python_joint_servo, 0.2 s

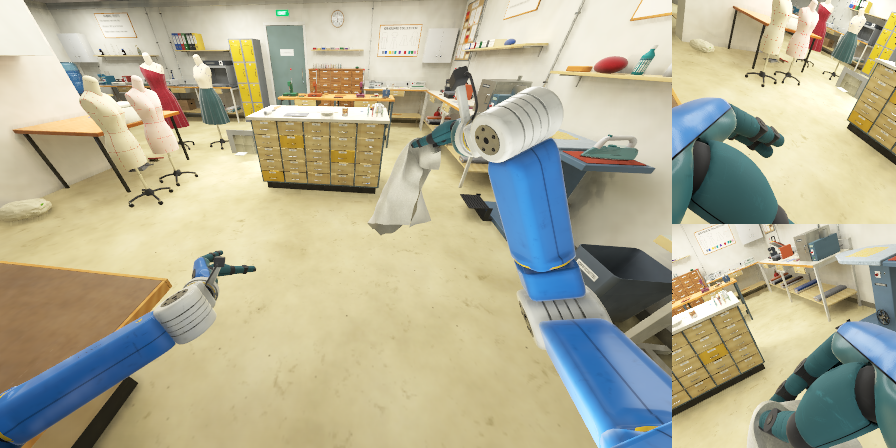R joints 53 36 -4 116 25 -97 100, 650 -185 1252, 65 59 -48, 67 -74 0, 0, tips 17 41 124, 17 55 125, 6 45 63. L joints 11 61 -27 133 -3 -75 143, 562 272 969, 78 -38 -50, -44 -90 0, 96, tips 15 12 123, 21 -106 124, 4 -106 125. Torso joints 597. Base. Head 0 36. Camera 141 0 1403, 81 0 -59, 0 -100 0
right.servo_j([0.925, 0.635, -0.062, 2.030, 0.442, -1.690, 1.742])
right.gripper.move(0.000)
right.move_thumb(0.017, 0.041, 0.124)
right.move_index(0.017, 0.055, 0.125)
right.move_middle(0.006, 0.045, 0.063)
left.servo_j([0.187, 1.060, -0.463, 2.327, -0.049, -1.302, 2.498])
left.gripper.move(0.096)
left.move_thumb(0.015, 0.012, 0.123)
left.move_index(0.021, -0.106, 0.124)
left.move_middle(0.004, -0.106, 0.125)
torso.move(0.597)
base.move(0.000, 0.000, 0.000)
head.move(0.002, 0.630)

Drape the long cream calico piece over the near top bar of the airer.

right.servo_j([0.926, 0.635, -0.062, 2.032, 0.442, -1.691, 1.743])
right.move_thumb(0.016, 0.053, 0.119)
right.move_index(0.019, 0.040, 0.119)
left.servo_j([0.186, 1.061, -0.461, 2.328, -0.049, -1.302, 2.499])
base.move(0.065, -0.003, 0.029)
